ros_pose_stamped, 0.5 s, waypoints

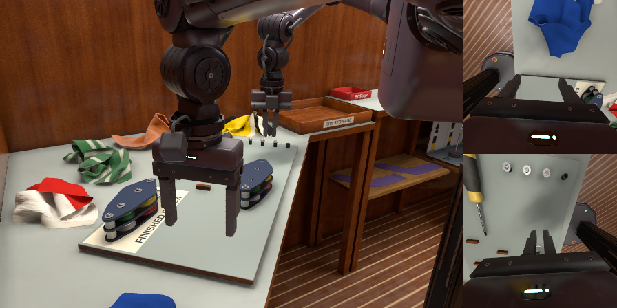R 392 -211 104, 0 1 -100, -98 -22 0, 13. L 385 347 147, 0 0 -100, 100 1 0, 79. Base. Camera 223 736 416, 27 -89 -37, -96 -29 0
right_pose: {position: {x: 0.3921, y: -0.2106, z: 0.1036}, orientation: {x: -0.780, y: 0.626, z: 0.004, w: 0.002}}
right_gripper: {position: 0.0133}
left_pose: {position: {x: 0.3853, y: 0.3467, z: 0.1471}, orientation: {x: 0.704, y: 0.710, z: 0.000, w: 0.002}}
left_gripper: {position: 0.0792}
base: {forward: 0.0000, left: 0.0000, turn_left: 0.000}

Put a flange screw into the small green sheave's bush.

right_pose: {position: {x: 0.3929, y: -0.3231, z: 0.0842}, orientation: {x: -0.906, y: 0.423, z: 0.000, w: 0.001}}
left_pose: {position: {x: 0.3850, y: 0.3460, z: 0.1471}, orientation: {x: 0.704, y: 0.710, z: 0.000, w: 0.002}}
base: {forward: -0.0001, left: 0.0000, turn_left: 0.000}
